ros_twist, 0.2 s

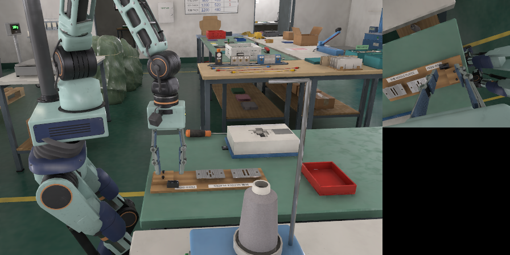R 248 -295 74, 0 0 -100, -95 31 0, 52. Base. Camera 80 -1041 480, 28 89 -36, 95 -31 -2

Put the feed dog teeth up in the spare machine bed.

twist: {linear: {x: 0.003, y: -0.017, z: -0.070}, angular: {x: 0.00, y: 0.00, z: 0.18}}
gripper: {position: 0.049}
cmd_vel: {linear: {x: 0.000, y: 0.000}, angular: {z: 0.00}}
